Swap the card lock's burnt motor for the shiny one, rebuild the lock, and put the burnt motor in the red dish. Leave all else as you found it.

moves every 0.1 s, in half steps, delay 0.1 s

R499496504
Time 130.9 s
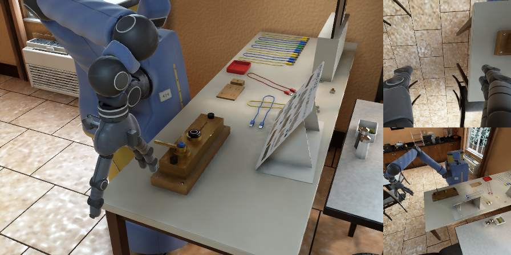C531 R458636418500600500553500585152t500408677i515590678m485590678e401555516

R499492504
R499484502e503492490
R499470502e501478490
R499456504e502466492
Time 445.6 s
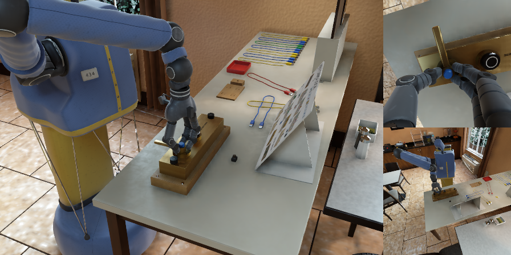C531 R488672508499600500568500573020t500477677i515520678m485520678e391551471

R499500502t500497500i500504500m500504500
Rt500493500i500508500m500509500
Ri500509500m500510500
Rt500496499i500509500m500509500
Rt500499500m500507501
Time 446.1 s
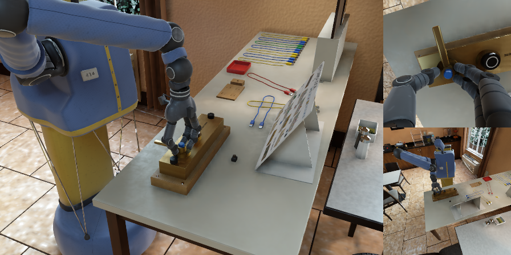C531 R488672508499600500568500573033t500471677i515526678m485526677e391551470

Ri500504501
R499490504
R499474504m500502501
R501460502500498500500i500498500m500498500
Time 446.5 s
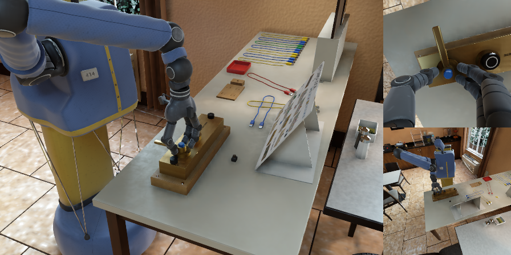C531 R488672508499600501568500573039t500469677i515532678m485531678e391551470

R501452502498492499500i500496500m500497500
R514456508499480498500t500509500i500491500m500492500
R543466517502464494500t500512500i500487500m500488500e518482522
R569478527502452494500t500502500i500498500m500499500
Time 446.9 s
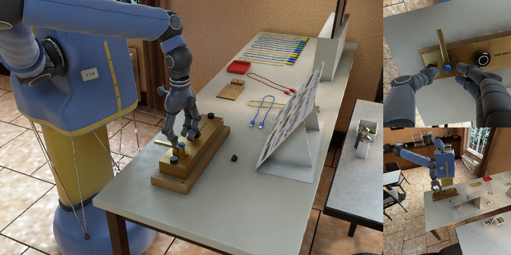C531 R489663509500600500562500578035t500471677i515529678m485529678e389547473

R586490534502446492500t500506498i500494499m500494499
R595498537503444490500t500503500i500496500m500496500e563506526
R596500535505444491500t500506499i500495499m500495499e565506528
R596498535505444491500t500511496i500491497m500492497e567508529
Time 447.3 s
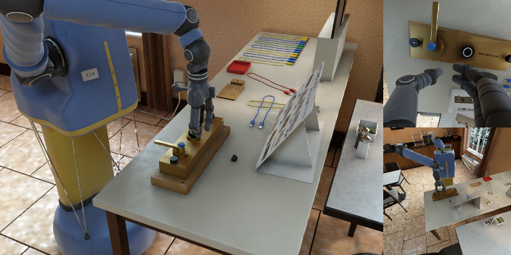C531 R506660515505600503528495596018t500480676i515521678m485521678e401545480

R596498535507444492500t500500501i500498500m500497500e568512529
R588508533507444492500t500502500i500497500m500498500e565518526
R575524529509444492500t500495502i500503501m500501501e560524522
R554546521509442492500i500502501m500501501
